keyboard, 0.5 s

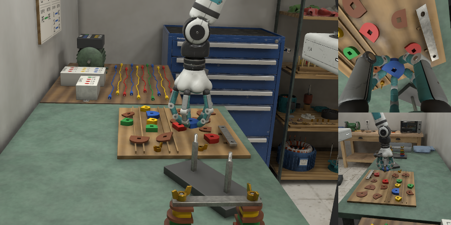R 78 375 1107, 0 100 0, 23 0 -97, 44, tips 0 -31 146, 28 -9 146, 18 24 146, -18 23 145, -27 -8 146. Base. Camera 451, 1 31 95, 100 -4 0

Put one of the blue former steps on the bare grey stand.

> d10 r78 s53 e19 x15
